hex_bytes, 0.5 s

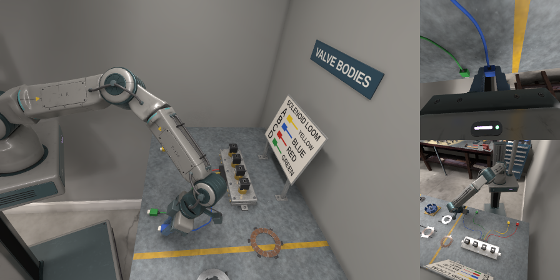R -78 637 404, -51 86 4, -3 3 -100, 21. Base. Camera 684, 5 59 81, 100 -8 0

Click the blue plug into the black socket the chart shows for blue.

7F847B47B856C83755FF8800800800
